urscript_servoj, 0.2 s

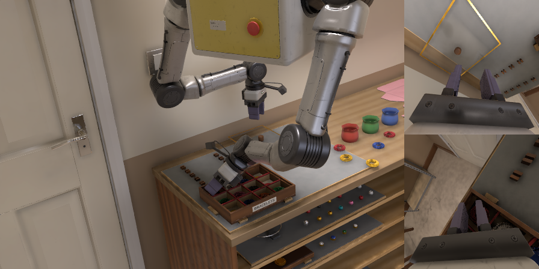R joints -25 -2 -55 81 27 -62 111, -48 163 54, -47 54 -70, 87 40 -28, 19. L joints -4 28 -26 112 23 -95 -45, 329 234 150, 0 0 -100, -98 -21 0, 40. Torso joints 602. Base. Camera -1022 -697 864, 67 60 -43, 63 -77 -11
servoj([-0.4355, -0.0388, -0.9653, 1.4188, 0.4625, -1.0826, 1.9417]) # right
rq_move(203) # right
servoj([-0.0625, 0.4897, -0.4503, 1.9556, 0.4093, -1.6629, -0.7921]) # left
rq_move(146) # left
set_torso([0.602])
set_base([0.000, 0.000, 0.0000])

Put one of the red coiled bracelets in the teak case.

servoj([-0.4364, -0.0388, -0.9658, 1.4207, 0.4606, -1.0834, 1.9433]) # right
rq_move(181) # right
